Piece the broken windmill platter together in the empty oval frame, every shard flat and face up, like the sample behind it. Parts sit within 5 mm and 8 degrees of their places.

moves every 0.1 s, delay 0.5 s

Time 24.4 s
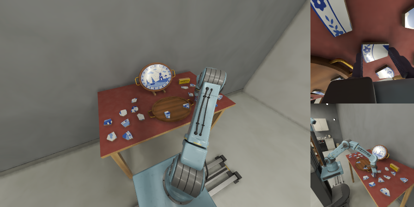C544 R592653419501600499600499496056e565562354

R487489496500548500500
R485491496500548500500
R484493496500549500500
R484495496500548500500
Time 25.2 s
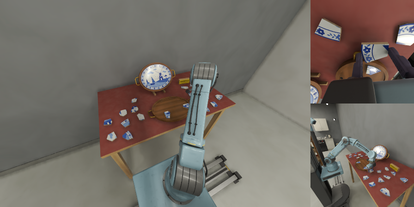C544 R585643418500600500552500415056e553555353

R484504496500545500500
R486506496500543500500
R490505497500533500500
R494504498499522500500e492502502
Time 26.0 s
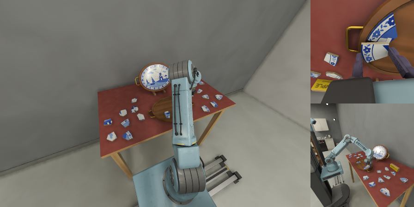C544 R571644414500600500424500435056e530554355

R500502500
R499504500
R499506499
R500507499
R501507500
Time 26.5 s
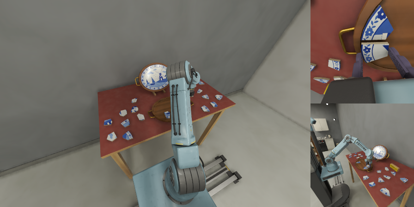C544 R569646413500600499415499448056e528555356

R502506500
hold
hold
hold
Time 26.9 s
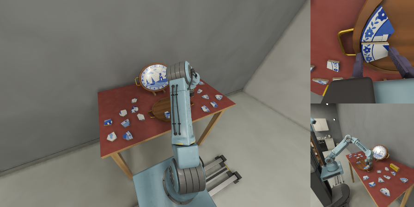C544 R569648413500600499415499447056e528556356

R500500500500500500504
hold
hold
hold
R501498500
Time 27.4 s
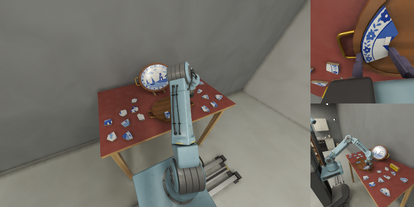C544 R570650413500600499415499447056e529557357

R501494501
R495491497500496499503
R483491489500487499500
R470491479501476500500
R459492471500467500500
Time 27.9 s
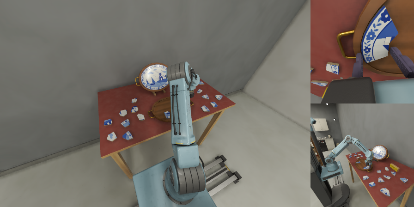C544 R570650413500600499415499447060e529557357

R453493467500463500500
R450495466500461500500
R450496465499461500500
R450498466499461500500
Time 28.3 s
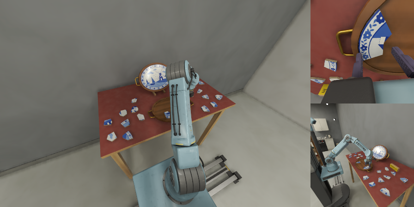C544 R566646411500600499420500440063e527553354

R451499466500461500500
R451499466500461500500
R450499466499461500500
R450500465499461500500
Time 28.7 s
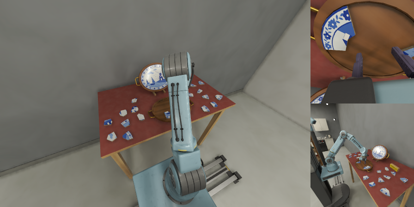C544 R547643398500600500463500407063e521540340

R450500465500462500500
R450501465500461500500
R450501465499461500500
R450501466499461500500
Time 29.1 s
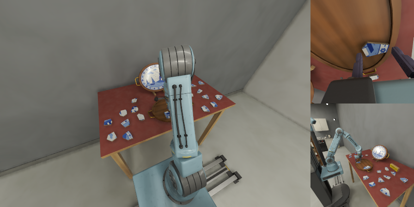C544 R525643383500600500523500403063e517532328

R450501465500461500500
R451502465500462500500
R450503465500461500500
R451503466500461500500
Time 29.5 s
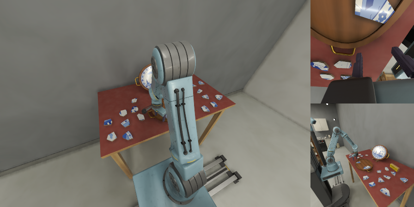C544 R503643368501600500574500433063e512528318

R452503466499462500500
R454504468499464500500
R461503473500469501500
R471503479500477501500
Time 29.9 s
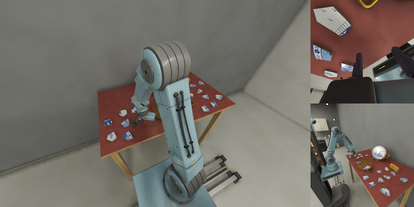C544 R480644352501600500599499487063e506527312

R483502488500487500500
R493501496
hold
hold
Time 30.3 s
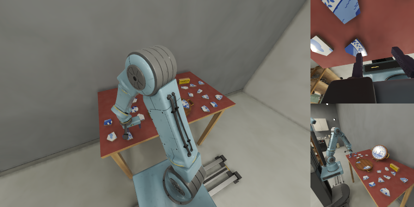C544 R459645338501600500590499543063e498529310

hold
R501508500
R502515500
R501517501
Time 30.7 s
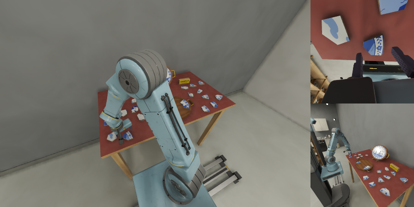C544 R451646332501600501578499563063e494530309

R501514500
R501510500
R500505500500500500489
R500502500
